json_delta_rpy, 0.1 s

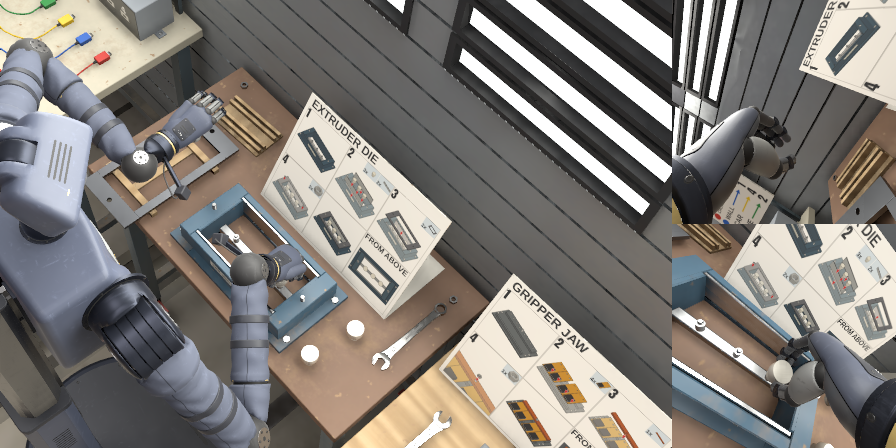R 428 -112 921, -1 1 -100, 99 13 0, 31, tips 15 24 124, 24 69 125, 6 70 125, -10 40 58, -21 40 52. L 520 235 1051, 71 41 -58, -69 26 -67, 20, tips 15 -29 124, 21 -64 125, 4 -64 125, -12 -65 121, -28 -66 109. Base. Camera -118 -780 2677, 36 34 -87, 76 -65 6

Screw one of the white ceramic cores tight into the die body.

{"right": {"position": {"x": -0.8, "y": 0.2, "z": 0.0}, "rotation": {"roll": 0.1, "pitch": -0.1, "yaw": -7.7}, "grip": 0.16, "thumb": {"thumb_x": -0.8, "thumb_y": -4.2, "thumb_z": 1.1}, "index": {"index_x": 0.4, "index_y": 2.7, "index_z": 0.7}, "middle": {"middle_x": 0.3, "middle_y": 2.3, "middle_z": 0.9}}}
